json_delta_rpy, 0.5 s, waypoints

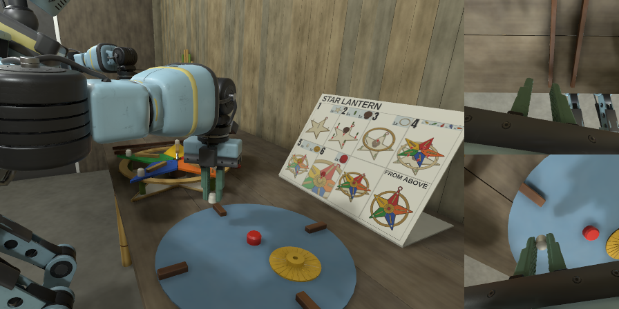R 474 -393 76, 0 -1 -100, 78 -62 0, 16. L 397 337 157, -1 0 -100, -20 -98 0, 28. Base. Camera 265 -899 338, 43 85 -30, 90 -44 3

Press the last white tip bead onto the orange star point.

{"right": {"position": {"x": 45.1, "y": 127.7, "z": 15.2}, "rotation": {"roll": 0.2, "pitch": -0.2, "yaw": 25.7}, "grip": 0.00}, "left": {"position": {"x": 0.1, "y": -0.1, "z": 0.0}}, "base": {"forward": -0.1, "left": 0.0, "turn_left": 0.0}}
